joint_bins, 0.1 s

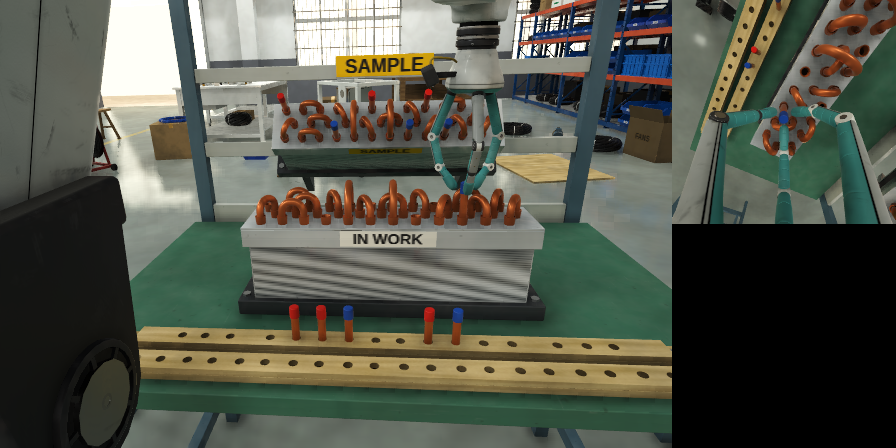R joints 66 57 -71 105 77 -92 46, 562 -326 208, 0 0 -100, 100 0 0, 25, tips 0 -19 199, 16 10 199, -16 10 199. Torso joints 443. Base. Camera -121 -179 405, 93 9 -36, 8 -100 -3

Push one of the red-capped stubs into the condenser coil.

132 132 127 137 132 126 134 44 128 128 128 128 128 128 128 128 128 128 128 128 128
